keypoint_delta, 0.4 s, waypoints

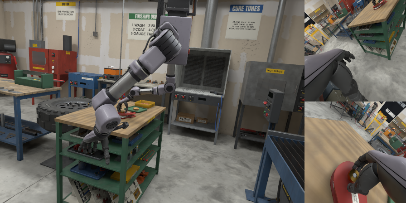R -225 484 1706, 1 100 1, -99 0 17, 45, tips 15 17 124, 23 76 126, 5 77 126, -13 77 122, -34 77 109. L -184 415 751, 6 100 -1, 67 -4 -74, 96, tips 15 20 118, 27 -113 120, 5 -115 121, -17 -114 117, -41 -110 98. Base. Camera 536, 2 21 98, 100 -9 0

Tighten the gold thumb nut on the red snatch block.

R500499501488500554509500444t500500500i500500500m500500500r500499500l500500500 L500500500497500504503500497t501500500i500500500m500500500r500500500l500499499 B500500500
